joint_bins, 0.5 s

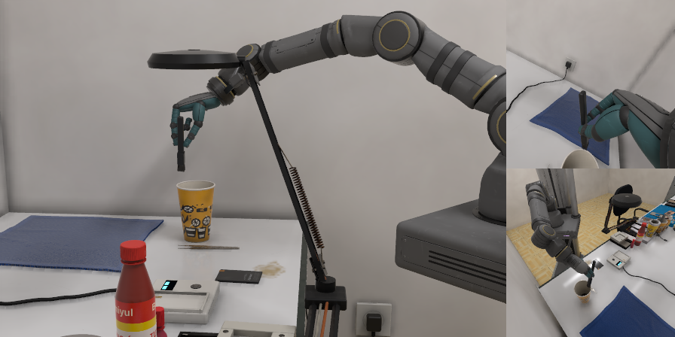R joints -13 52 11 55 39 44 -39, 608 319 967, -15 38 -91, 75 65 15, 1, tips 13 29 105, 13 49 106, 5 37 54. Torso joints 511. Camera -458 1012 1179, 75 -62 -21, -64 -77 0

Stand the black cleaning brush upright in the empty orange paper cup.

138 144 128 113 139 146 162 0 128 128 128 128 128 128 128 128 128 128
